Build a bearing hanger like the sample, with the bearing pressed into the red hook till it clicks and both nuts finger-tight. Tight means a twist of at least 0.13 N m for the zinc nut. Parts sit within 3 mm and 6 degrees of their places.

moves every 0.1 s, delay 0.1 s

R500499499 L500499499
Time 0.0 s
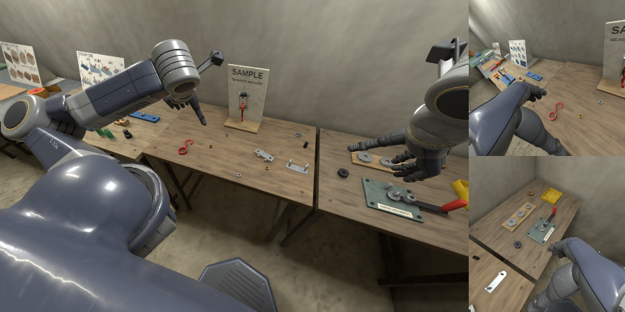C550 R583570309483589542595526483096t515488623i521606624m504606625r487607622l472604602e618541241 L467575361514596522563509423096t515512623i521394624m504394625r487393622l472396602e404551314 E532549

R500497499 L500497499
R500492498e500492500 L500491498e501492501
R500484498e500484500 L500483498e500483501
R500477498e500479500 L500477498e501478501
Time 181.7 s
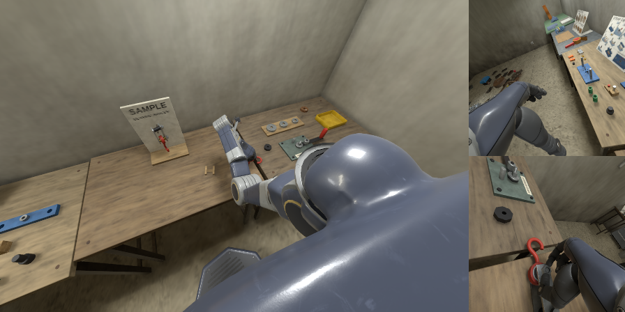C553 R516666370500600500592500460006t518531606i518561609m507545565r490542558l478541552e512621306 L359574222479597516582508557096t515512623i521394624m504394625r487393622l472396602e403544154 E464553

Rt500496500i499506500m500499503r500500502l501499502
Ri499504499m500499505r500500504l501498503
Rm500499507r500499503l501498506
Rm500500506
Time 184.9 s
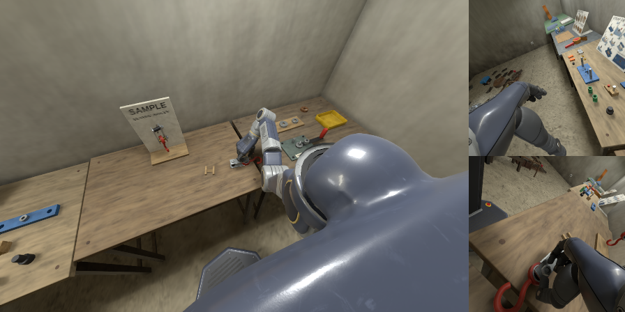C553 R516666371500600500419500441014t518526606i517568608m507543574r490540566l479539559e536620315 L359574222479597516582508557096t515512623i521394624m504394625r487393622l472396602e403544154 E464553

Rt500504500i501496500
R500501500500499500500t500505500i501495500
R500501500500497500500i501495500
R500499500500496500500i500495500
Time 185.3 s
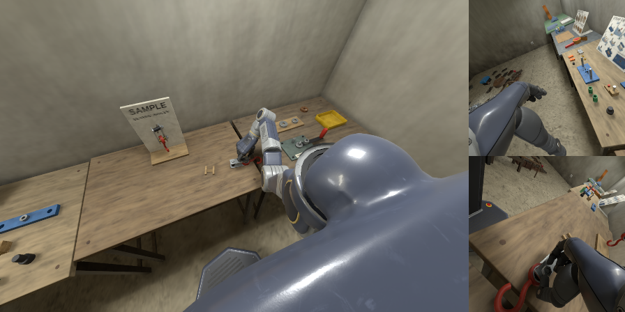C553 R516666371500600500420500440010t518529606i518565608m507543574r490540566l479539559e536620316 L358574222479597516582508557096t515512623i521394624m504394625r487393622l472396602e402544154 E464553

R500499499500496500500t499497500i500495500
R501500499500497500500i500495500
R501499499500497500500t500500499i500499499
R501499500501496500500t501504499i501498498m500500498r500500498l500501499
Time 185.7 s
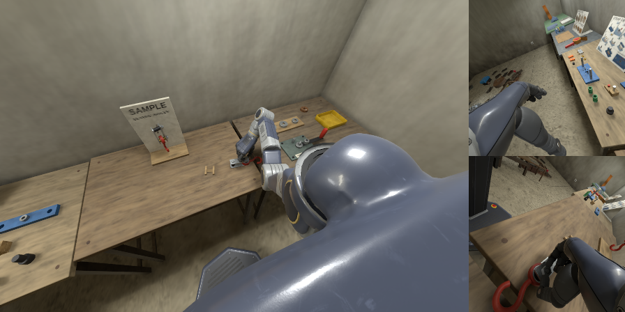C553 R515666371500600500423500436008t517529606i518560608m507543574r490540566l479539559e536619317 L358574222479597516582508557096t515512623i521394624m504394625r487393622l472396602e402544154 E464553

R501500500501496500500i501497498m500500497r500500497l501500497
R501500499500497500500t501504499m500500497l501500497
R501500499499497500500t500503499i500496498m500500497r500500497l501500498
R501500499500496500500i501495498m500500497r500500497l500500498
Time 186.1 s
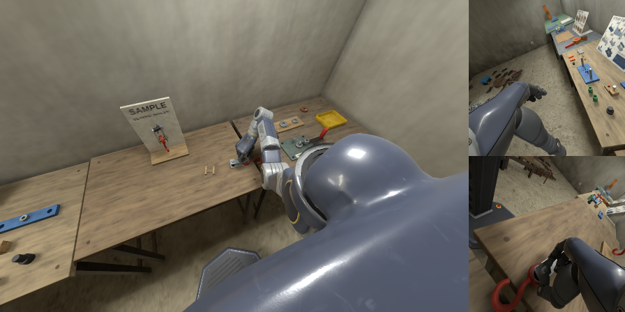C553 R516666371500600501427501432005t518531606i519560608m507543571r491540563l479539557e536619318 L359574222479597516582508557096t515512623i521394624m504394625r487393622l472396602e403544154 E464553

R501500499500496500500i501495498m500500497l500500498
R500500499500496501500m500500497r500500497l500500498
R500500499500500501500
R500500499500520500500m500501498r499501498l500501499
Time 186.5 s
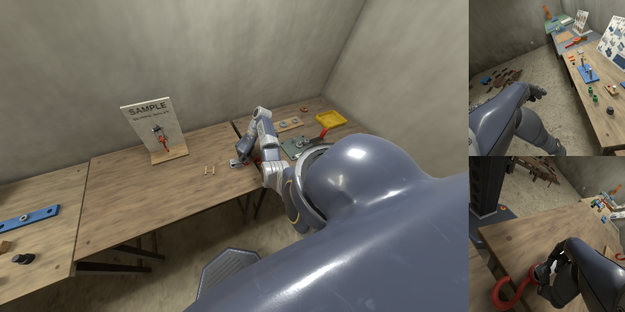C553 R516666371500600500431500427005t518532606i519560608m507543567r491540560l479539554e536618319 L359574222479597516582508557096t515512623i521394624m504394625r487393622l472396602e403544154 E464553

R501500500500541500500
R501500500500551500500
R501500500500553500500m500500499r500502499l500501499
R501501499500552500500
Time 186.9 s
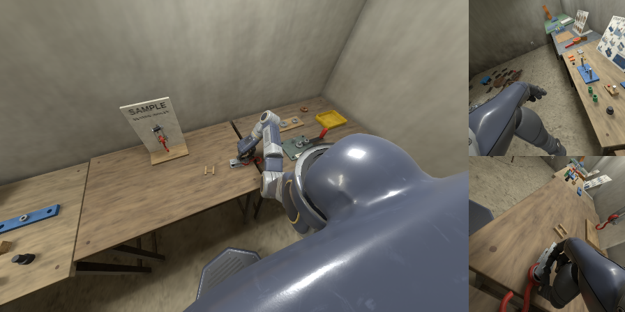C553 R516666371500600500405500470005t518532606i519560608m507544565r490541558l478540553e535624309 L358574222479597516582508557096t515512623i521394624m504394625r487393622l472396602e402544154 E464553

R502501499500552500500
R502501499500553500500
R502501499501553500500
R502501499501550500500
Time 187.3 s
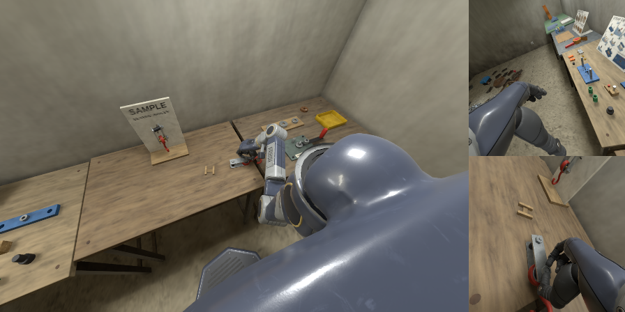C553 R516666372500600499412501547005t518532606i519560608m507544564r490542557l478541552e533632289 L358574223479597516582508557096t515512623i521394624m504394625r487393622l472396602e402544155 E464553

R502501498500548500500
R501501498500547500500
R501501499501545500500
R501501499501544500500
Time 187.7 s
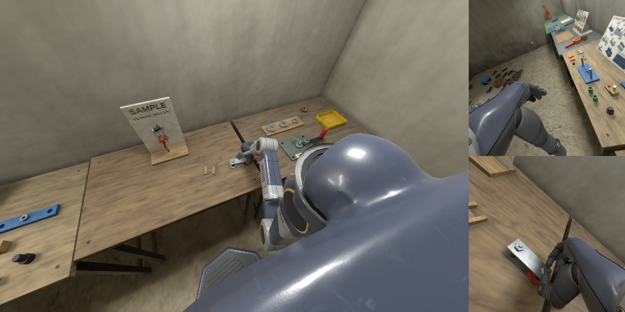C553 R517666371500600499467501595005t518532606i519560608m507544564r490542557l478541552e534634274 L358574223479597516582508557096t515512623i521394624m504394625r487393622l472396602e402544155 E464553

R501501498500544500500
R501501499500546500500
R501501499500549499500
R501501498500551499500
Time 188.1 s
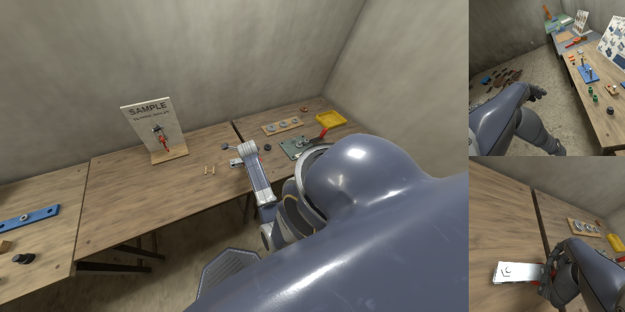C553 R517666371499600500534500594005t518532606i519560608m507544564r490542557l478541552e534634274 L358574223479597516582508557096t515512623i521394624m504394625r487393622l472396602e402544155 E464553

R500501499500552500500
R500501499499553500500
R500501499499553500500
R500501499499553500500
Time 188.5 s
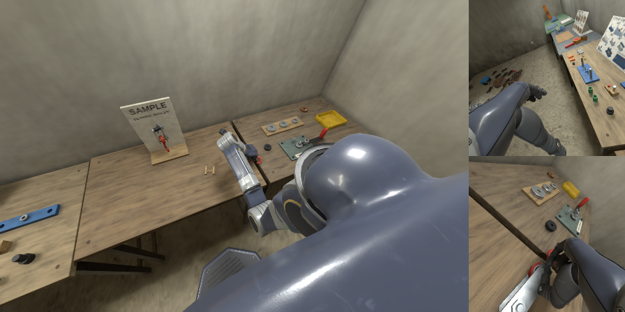C553 R517666371499600501591500542005t518532606i519560608m507544564r490542557l478541552e525631289 L358574223479597516582508557096t515512623i521394624m504394625r487393622l472396602e402544155 E464553

R500500499499552500500
R500500499499547500500
R500500499499528500500
hold
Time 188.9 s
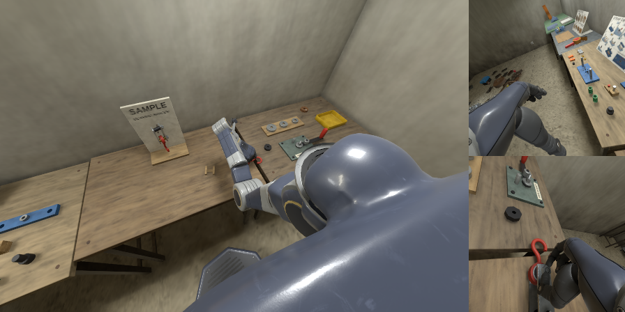C553 R516666370500600500594500467005t518532606i519560608m507544564r490542557l478541552e513622305 L359574223479597516582508557096t515512623i521394624m504394625r487393622l472396602e403544154 E464553

R501500499500501500500
hold
hold
Ri500496498
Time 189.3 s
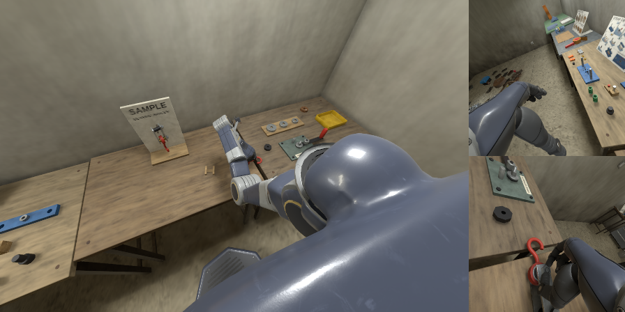C553 R516666370500600500591500459005t518532606i519560608m507544564r490542557l478541552e512621306 L359574222479597516582508557096t515512623i521394624m504394625r487393622l472396602e403544154 E464553

Rt500501500i500499500
Rt500499500i500501500
Rt500497501i500502500
Rt500496500i500504500
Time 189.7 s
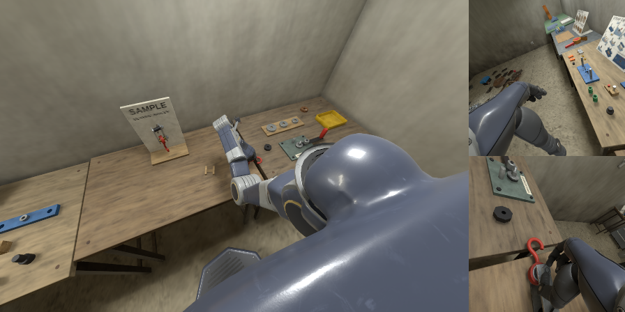C553 R516666370500600500591500460005t518532606i518561608m507544564r490542557l478541552e512621306 L359574222479597516582508557096t515512623i521394624m504394625r487393622l472396602e403544154 E464553

Rt500495501i500505500m500500501
Rt499497500i499505500m500499505r500500502l500500502
Rt499498500m500500506r500497504l500500503
Ri499501499m500500506r500498506l500500503
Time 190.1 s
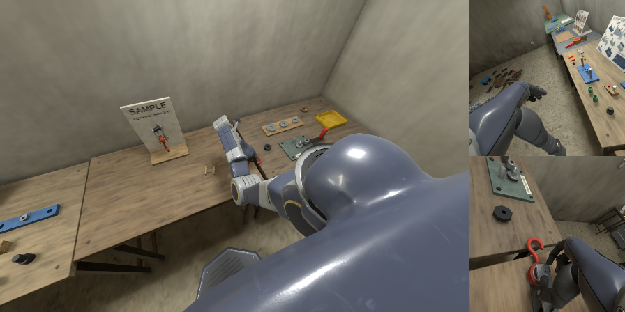C553 R516666370500600500591500460013t518527607i518566608m507544565r490542557l478541552e512621306 L359574222479597516582508557096t515512623i521394624m504394625r487393622l472396602e403544154 E464553

Rm499500505l501497504
R502500500500495500500r500501503l501498503
R502500500500477500500m500500502r500500502l501499503
R502500500500459500500r500500502
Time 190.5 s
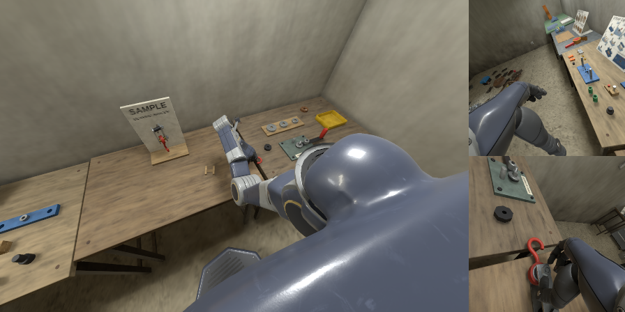C553 R516666370500600500593500462014t517526606i517567607m506543573r490540564l479539557e512622306 L359574222479597516582508557096t515512623i521394624m504394625r487393622l472396602e403544154 E464553

R502499500500451500500
R502499500500450501500l500500501
R501500500500451501500
R501500500501451500500
